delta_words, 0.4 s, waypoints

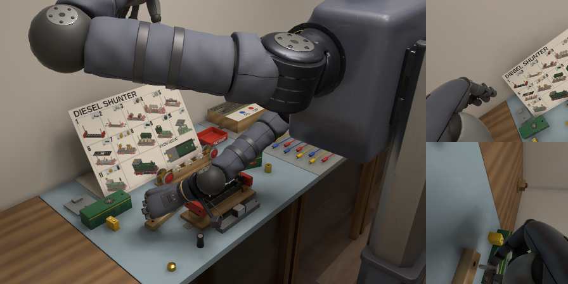R -166 723 916, -43 67 61, -82 0 -57, 1, tips 15 35 124, 16 58 126, 6 44 68, -10 41 60, -21 40 54. L -156 244 935, 0 100 0, 75 0 -66, 96, tips 15 12 123, 21 -106 124, 4 -106 125, -13 -107 122, -28 -104 102. Base. Camera 774, 0 48 88, 100 0 0

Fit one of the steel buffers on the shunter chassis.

R right 37 up 40 away 45 tipnear 17 cw 13 tipright 5 close 1t500505499i501495499m500500500r500500500l500500500 L right 0 B500500500
